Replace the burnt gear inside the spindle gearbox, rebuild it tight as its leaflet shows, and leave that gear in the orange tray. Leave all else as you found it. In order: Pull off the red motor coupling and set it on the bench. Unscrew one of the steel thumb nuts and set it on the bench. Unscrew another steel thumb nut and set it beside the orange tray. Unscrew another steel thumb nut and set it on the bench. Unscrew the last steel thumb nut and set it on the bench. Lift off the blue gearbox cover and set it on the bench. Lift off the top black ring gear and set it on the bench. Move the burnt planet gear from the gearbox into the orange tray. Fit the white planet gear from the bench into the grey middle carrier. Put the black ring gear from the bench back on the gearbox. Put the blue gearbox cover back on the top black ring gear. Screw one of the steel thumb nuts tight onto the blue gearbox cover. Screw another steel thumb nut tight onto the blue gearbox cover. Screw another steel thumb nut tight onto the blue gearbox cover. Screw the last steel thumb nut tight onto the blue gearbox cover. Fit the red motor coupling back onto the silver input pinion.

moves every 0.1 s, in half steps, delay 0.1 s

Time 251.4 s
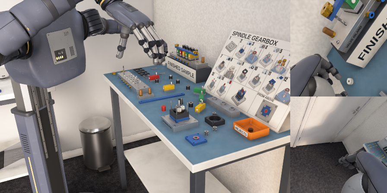C523 R494553431500600500587500451096t515488623i521606624m504606625r487607622l472604602e410540405 L521632724495597525402500481015t515474624i515431626m507457574r490460566l479461560e437569661

L519506509
hold
hold
L500500500
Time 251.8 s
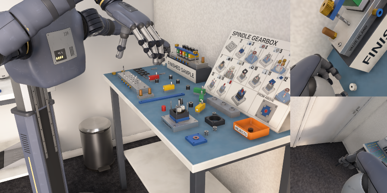C523 R494553431500600500587500451096t515488623i521606624m504606625r487607622l472604602e410540405 L524634726495597526402500481015t515474624i515431626m507457574r490460566l479461560e445571660

hold
hold
L502514503t500497500i500504500
L503530505t500496499i500505499r500500499l500500499
L502538503t500498500i500503500r499500500l500501500
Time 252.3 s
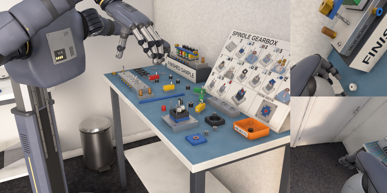C523 R494553430500600500587500451096t515488623i521606624m504606625r487607622l472604602e410540405 L525635726495596526402500481014t515474624i515432626m507457574r490460566l479461560e446572660

L501538502t500497499i500503499r500500499l500500499
L500532500t500500501i499500500r500501500l501500500
L500522500r501500500
Lr500500501l500500501
